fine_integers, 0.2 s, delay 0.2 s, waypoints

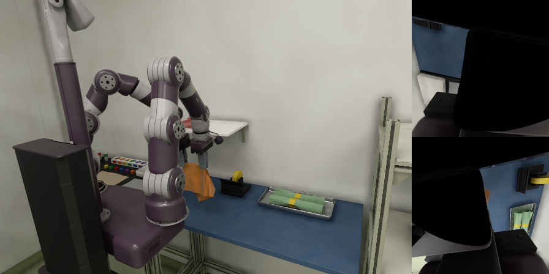R 370 -133 1067, 10 5 -99, 99 2 10, 5. L 366 -32 1065, 9 -4 -99, -100 -2 -9, 10. Base. Camera -502 -695 1480, 82 51 -27, 51 -86 -6
37013,-13294,106653,21645,22210,1593,462,36566,-3248,106459,-22149,21724,-1463,1022,0,0,0

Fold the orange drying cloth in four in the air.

36892,-13348,107146,21807,21883,1726,0,36691,-3222,106964,-22096,21744,-1498,516,0,-5,-1
